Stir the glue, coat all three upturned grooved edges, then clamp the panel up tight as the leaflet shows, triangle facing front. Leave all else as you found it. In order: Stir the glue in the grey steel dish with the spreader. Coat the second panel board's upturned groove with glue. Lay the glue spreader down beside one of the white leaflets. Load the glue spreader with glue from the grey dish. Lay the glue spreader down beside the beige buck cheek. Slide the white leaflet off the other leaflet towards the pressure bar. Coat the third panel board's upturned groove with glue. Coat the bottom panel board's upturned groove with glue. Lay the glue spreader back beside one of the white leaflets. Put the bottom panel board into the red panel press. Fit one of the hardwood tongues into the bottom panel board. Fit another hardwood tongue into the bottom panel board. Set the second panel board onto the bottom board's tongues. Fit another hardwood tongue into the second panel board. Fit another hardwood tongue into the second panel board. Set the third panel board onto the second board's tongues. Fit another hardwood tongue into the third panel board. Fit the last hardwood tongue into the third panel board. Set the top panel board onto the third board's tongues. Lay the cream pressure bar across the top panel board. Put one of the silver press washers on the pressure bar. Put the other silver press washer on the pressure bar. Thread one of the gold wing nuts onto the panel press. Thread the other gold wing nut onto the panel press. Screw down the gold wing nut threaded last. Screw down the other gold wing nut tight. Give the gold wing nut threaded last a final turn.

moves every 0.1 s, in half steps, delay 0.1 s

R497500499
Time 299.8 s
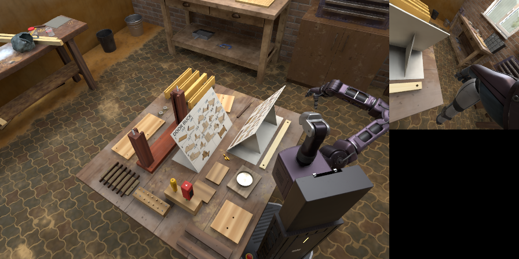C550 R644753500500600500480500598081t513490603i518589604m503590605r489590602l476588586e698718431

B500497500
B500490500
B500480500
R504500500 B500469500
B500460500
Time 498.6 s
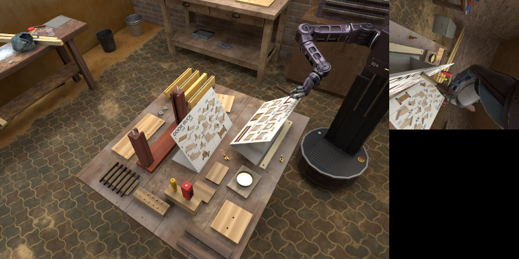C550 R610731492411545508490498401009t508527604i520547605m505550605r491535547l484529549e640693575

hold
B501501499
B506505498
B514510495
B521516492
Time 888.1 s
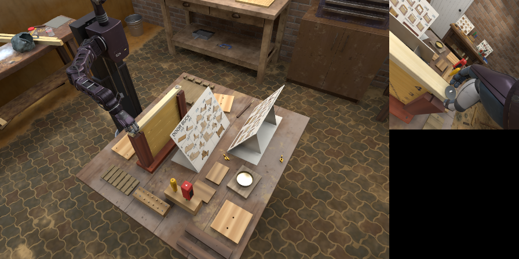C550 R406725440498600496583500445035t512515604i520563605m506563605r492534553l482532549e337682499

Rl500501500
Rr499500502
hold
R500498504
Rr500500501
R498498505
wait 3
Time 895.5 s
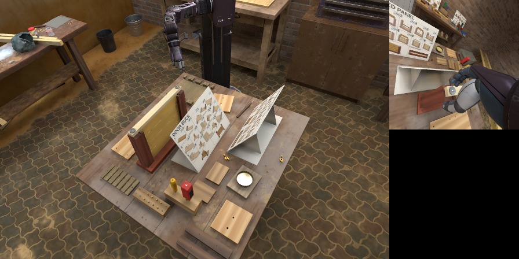C550 R467708530496600499525500403043t512512604i520566605m506567605r492534555l482533550e461674618

B555549473
B554549473
B553548474
B550546475
B548544476
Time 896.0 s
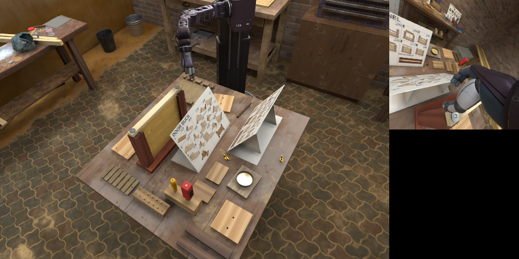C550 R481708516495600499515500401043t512512604i520566605m506567605r492534555l482533550e484675603

B546543476
B544541478
B541538480
B537534481
B534531483
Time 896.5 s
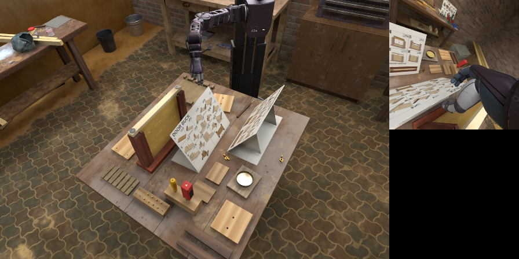C550 R491708504495600500507500400043t512512604i520566605m506567605r492534555l482533550e498675592

B531528484
B526525486
B522522488
B519518491
B515514493
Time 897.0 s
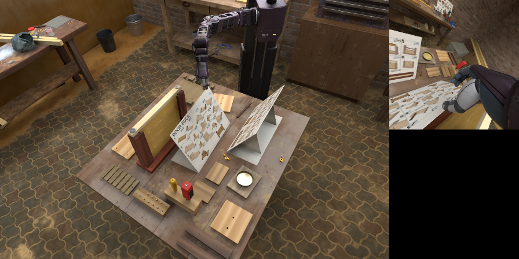C550 R498708494495600500501500400043t512512604i520566605m506567605r492534555l482533550e511674582

B511510495
B506506496
B503503498
B501503499
B502508497
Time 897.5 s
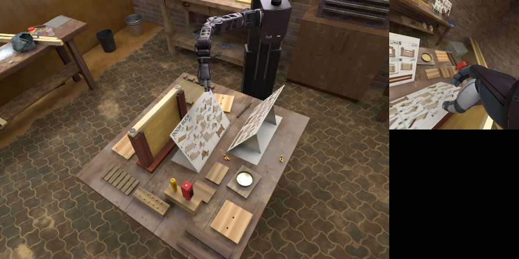C550 R499708492495600500500500400043t512512604i520566605m506567605r492534555l482533550e513675580

B503514494
B505520492
B507525491
B509530488
B510535486
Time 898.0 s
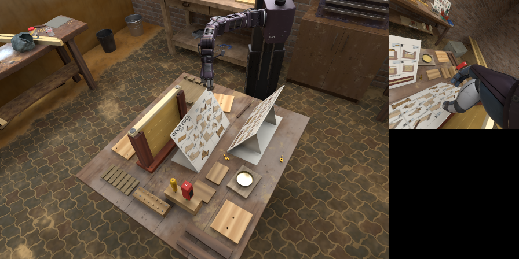C550 R504707492495600500498500400043t512512604i520566605m506567605r492534555l482533550e520674579

B511540484
B512545483
B513548481
B514553479
B516557477
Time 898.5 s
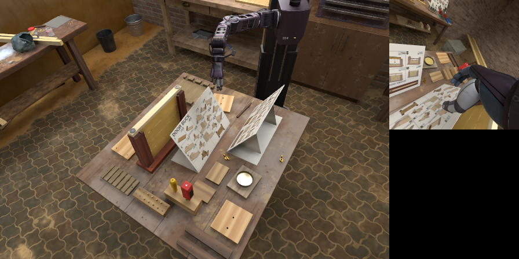C550 R516707492495600500492500400043t512512604i520566605m506567605r492534555l482533550e538674579

B517560476
B518562475
B518565474
B519567473
B520569473
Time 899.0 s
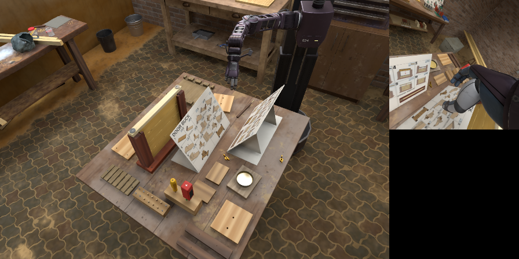C550 R537708491496600501482500402043t512512604i520566605m506567605r492534555l482533550e570674574

B520571472
B520572472
B521573471
B521573471
B521573471
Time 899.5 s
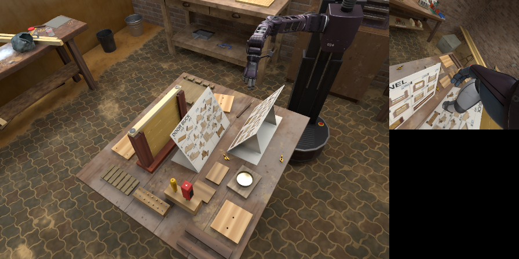C550 R557707488496600501473500404043t512512604i520566605m506567605r492534555l482533550e594674568

B521571472
B520570472
B519569473
B519567474
B518564474
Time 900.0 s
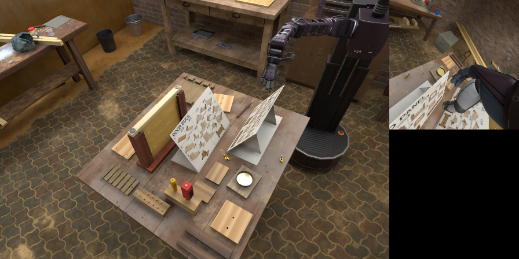C550 R578708482496600502462500407043t512512604i520566605m506567605r492534555l482533550e624675558

B518562475
B517558477
B515555478
B514552479
B513548481
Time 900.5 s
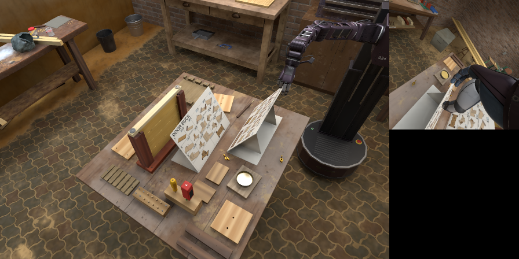C550 R595708475496600502454500411043t512512604i520566605m506567605r492534555l482533550e648675547

B512542483
B510538485
B509533487
B508528489
B506523491
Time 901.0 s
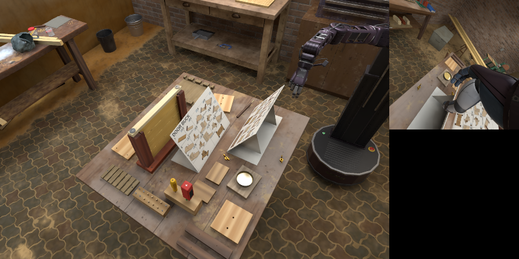C550 R608708470496600502449500414043t512512604i520566605m506567605r492534555l482533550e665675537

B504518493
B503513495
B502506498
hold
hold
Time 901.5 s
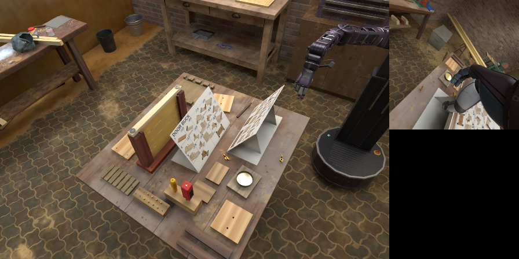C550 R611707468496600502447500415043t512512604i520566605m506567605r492534555l482533550e669675535

hold
hold
hold
hold
hold
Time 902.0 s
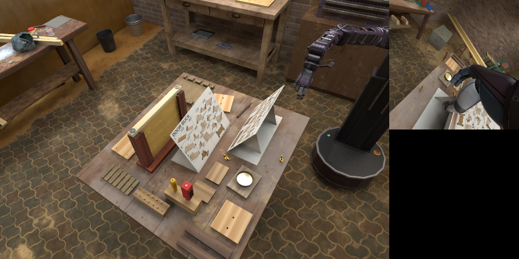C550 R611708468496600502447500415043t512512604i520566605m506567605r492534555l482533550e669674535

hold
B501500500
B503501499
B507503497
B511504495
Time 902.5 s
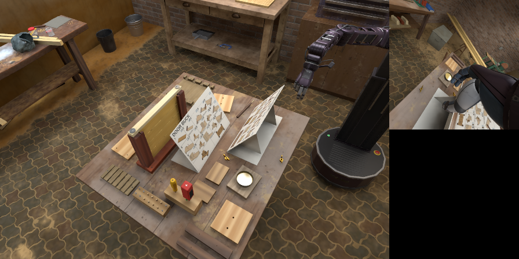C550 R611707468496600502447500415043t512512604i520566605m506567605r492534555l482533550e669674534

B515505494
B519507493
B523508492
B527509490
B530511489
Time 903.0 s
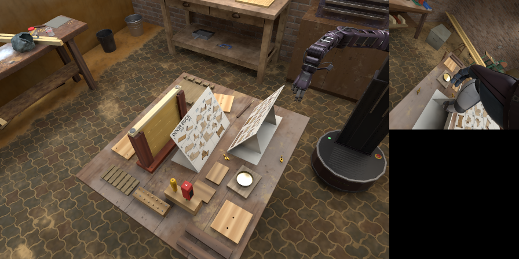C550 R607707463496600502445500416043t512512604i520566605m506567605r492534555l482533550e667674528

B533512487
B537513486
B541514485
B543515484
B546515482
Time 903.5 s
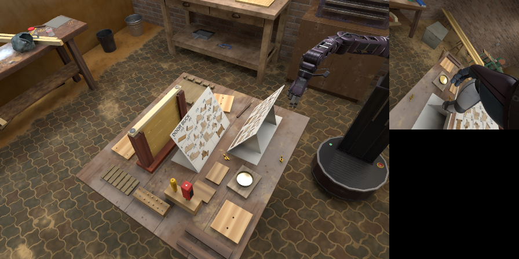C550 R598707451496600503441500420043t512512604i520566605m506567605r492534555l482533550e661674512

B550517481
B553518480
B555519479
B557519479
B560520477
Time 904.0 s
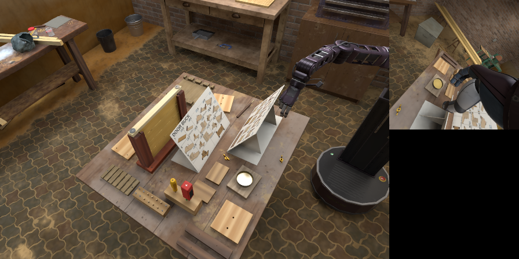C550 R584708437496600503435500424043t512512604i520566605m506567605r492534555l482533550e651674492

B562521476
B563521476
B566522476
B568523475
B569523474
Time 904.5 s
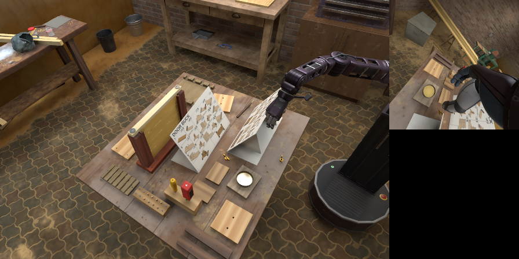C550 R567707421497600503428500430043t512512604i520566605m506567605r492534555l482533550e638674470

B569523474
B571524473
B572524473
B572524473
B572524472
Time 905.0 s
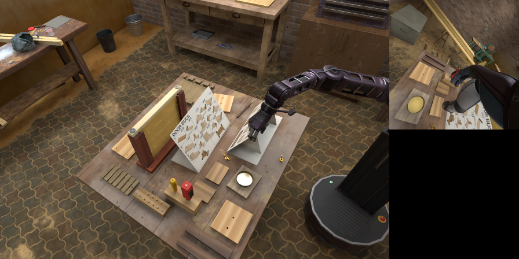C550 R545707405497600503422500438043t512512604i520566605m506567605r492534555l482533550e621675447

B573524472
B572523473
B571524473
B571524473
B571524473
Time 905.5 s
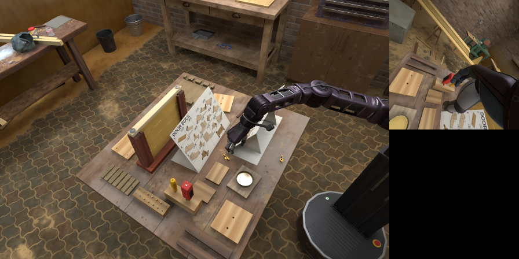C550 R522708392498600504416500446043t512512604i520566605m506567605r492534555l482533550e601675425

B570523474
B568523474
B567522475
B566522475
B564521476
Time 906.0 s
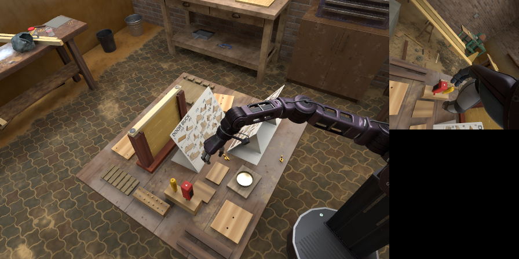C550 R501708382498600504411500454043t512512604i520566605m506567605r492534555l482533550e585675410

B562521477
B559520478
B556519478
B555518479
B552518480
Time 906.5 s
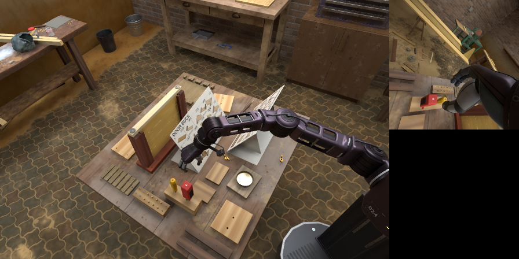C550 R477708373498600504407500462043t512512604i520566605m506567605r492534555l482533550e562674392

B549517482
B546516483
B543515484
B540514484
B537512486
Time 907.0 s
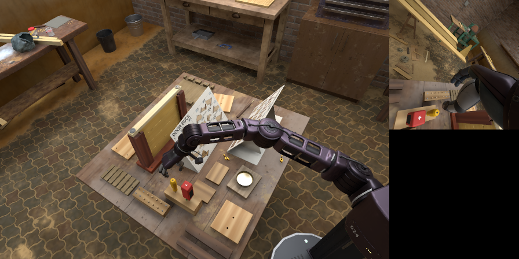C550 R462708369498600504405500468043t512512604i520566605m506567605r492534555l482533550e549674384

B534511487
B529510489
B526510490
B522508492
B518506493
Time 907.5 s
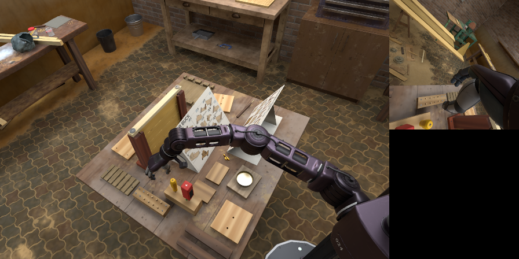C550 R449708366499600504404500472043t512512604i520566605m506567605r492534555l482533550e536674376

B514505494
B511504496
B507503498
hold
hold
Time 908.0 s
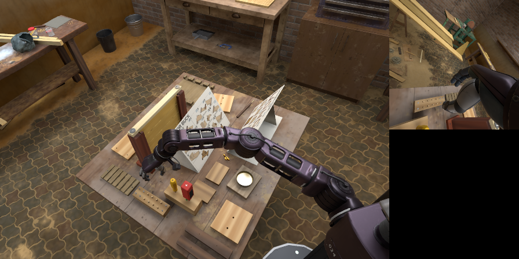C550 R445708365499600504403500474043t512512604i520566605m506567605r492534555l482533550e533674375

hold
hold
hold
hold
hold
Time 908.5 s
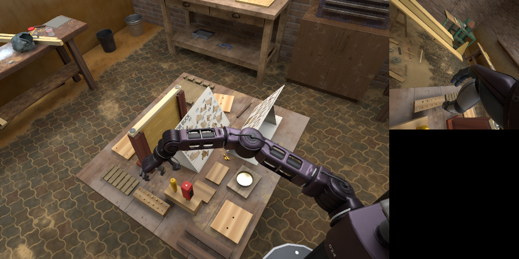C550 R445708365499600504403500474043t512512604i520566605m506567605r492534555l482533550e533674374

hold
R522516522502516499500
R538536545504532500500
R550548560506540500500
R552548559506542500500
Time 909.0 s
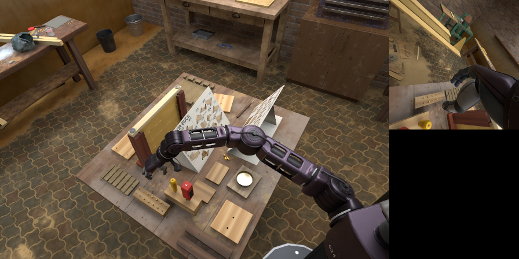C550 R448711369500600506401500484043t512512604i520566605m506567605r492534555l482533550e537675380

R549548558506542500500
R549550558506542500500
R549550558506540500500
R550552560506540500500
R549554562504542500500
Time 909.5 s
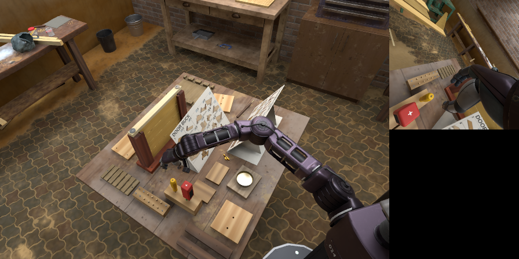C550 R460724385502599511402500520043t512512604i520566605m506567605r492534555l482533550e548680392

R551554563504542500500
R551556563507542501500
R552556561507542501500
R552560561507542501500
R552560561505540502500
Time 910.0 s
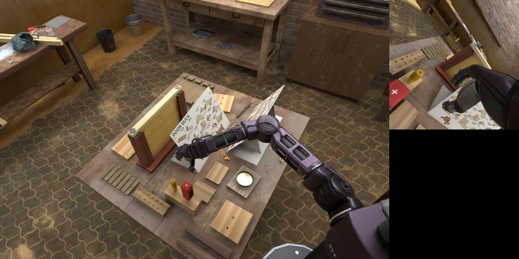C550 R473739403506599514418497556043t512512604i520566605m506567605r492534555l482533550e557688400

R555562562507540501500
R556564559507542501500
R557566557505542502500
R557568557506542504500
R558568554508542503500
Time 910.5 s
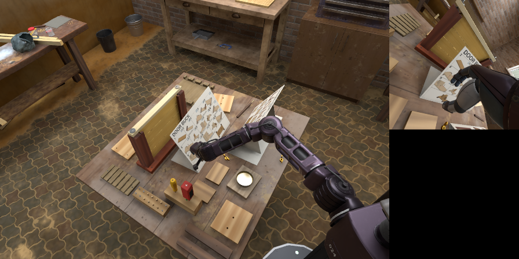C550 R487756418510598516443492582043t512512604i520566605m506567605r492534555l482533550e561693402

R559568552507540501500
R559568550507540501500
R561570549505542502500
R560570547505542502500
R561570544506542500500
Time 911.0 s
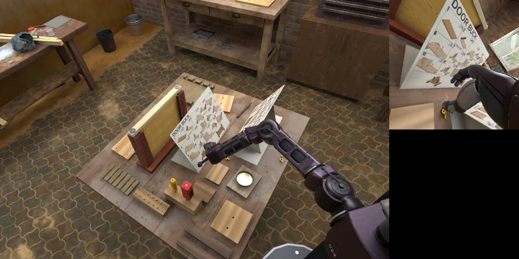C550 R500772431513598517472487595043t512512604i520566605m506567605r492534555l482533550e560696402

R559570541506540500500e478540483
R559570539506540500500
R561572538504542500500
R555566536504540500500
R537542522504526500500
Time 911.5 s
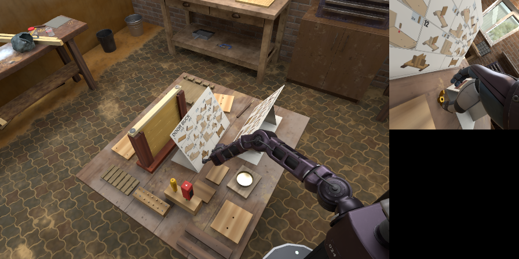C550 R515790442519597516507483598043t512512604i520566605m506567605r492534555l482533550e554706397

R516516507
hold
hold
hold
hold
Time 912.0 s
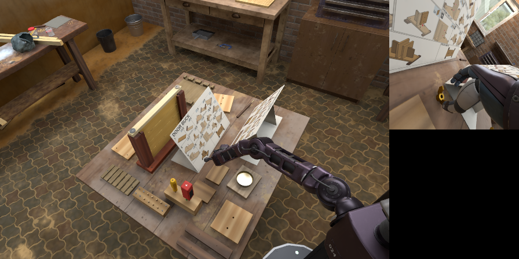C550 R520796445521597515518481596043t512512604i520566605m506567605r492534555l482533550e552711394

hold
R499498498
hold
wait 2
R510508498503500512500
R516518498506500526500
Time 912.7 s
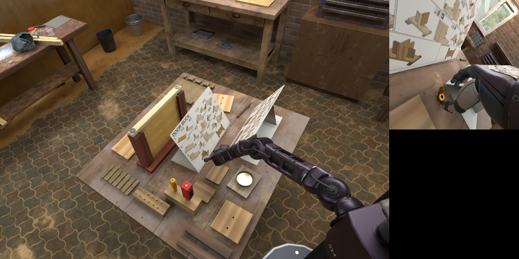C550 R520796445520597515519481596043t512512604i520566605m506567605r492534555l482533550e551711394

R517524500506500526500
R513524499504500520500
R507524501
R504524500
R503522501
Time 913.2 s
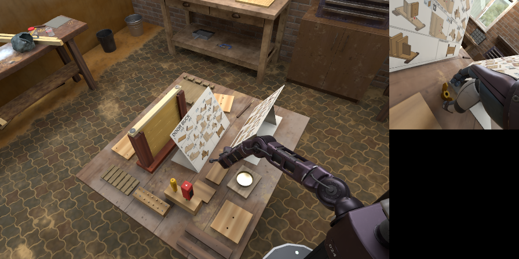C550 R522803446505598519522481596043t512512604i520566605m506567605r492534555l482533550e555712396

R501520502
R501512502
R502504499
Rt501500500
hold
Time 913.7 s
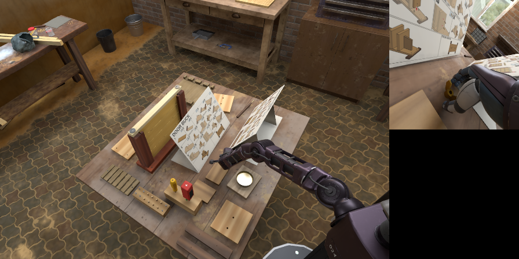C550 R522806446504598518522481596043t512512604i520566605m506567605r492534555l482533550e554716394

hold
Rt500505500i500495500m499495500
hold
Ri500495500m500495500
Rt500505500i500496500m500495500
Ri500496500m500495500
Rt500504500i500496500m500495500
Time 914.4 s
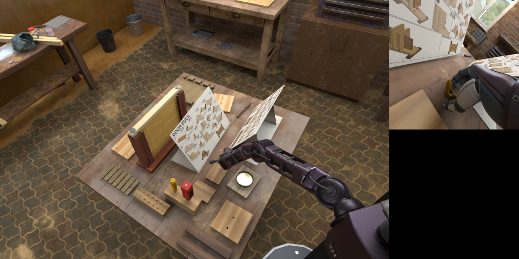C550 R522806446504598518522481596034t512515604i520561605m505561605r492534555l482533550e554716394

Rt500504500i500496500m500495500
Rt500504500i500496500m500495500
Rt500504500i500496500m500495500
Rt500504500i500496500m500495500
Rt500505500i500496500m500495500
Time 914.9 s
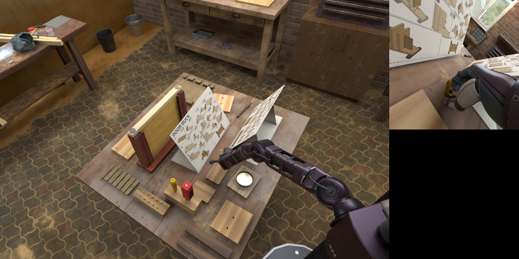C550 R522806446504598518522481596022t512519604i520555605m505553605r492534555l482533550e554716394

Ri500496500m500496500
Rt500499500i500496500
Rt500503500i500499500m500498499
Rt501509498i499498499m500496498r500500498l500500499
Rt501515496i499495498m500494497l500500498
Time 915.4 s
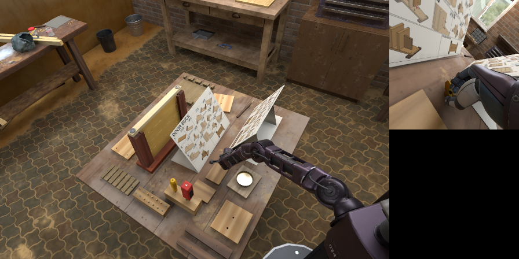C550 R522806446505598518522481596014t512522604i520550605m505548605r492534555l482533550e554716394

R499500498m500494497r500500497l501500498
R499502498t501513496i499492498m499493497l501500498
R501502497m499492497r500500498l501500498
R501504497r500500498l500500498
R501506497i498492497m500493497r500500498l500500498
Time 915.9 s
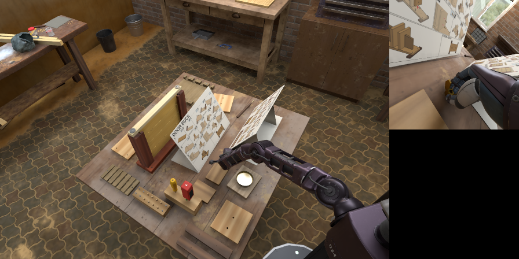C550 R522807446505598519522481596010t513526604i520550605m505547605r492534552l483533547e553716393

hold
Rm500494497r500500498l500501498
hold
hold
Rr500501498l500501499
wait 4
Rt501508498i499493497m500494497r500501500l501499502
hold
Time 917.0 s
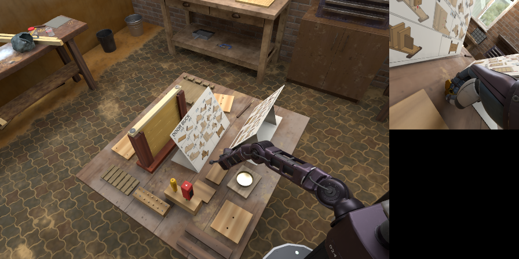C550 R522807446505598519522481596009t513526604i521550605m506546605r492535548l482534545e553717393

hold
Ri498494498l501499501
Rl501499501
Rt500506499l501499501
Rm499495498l501499501
Ri499493498l501499501
Rl501499501
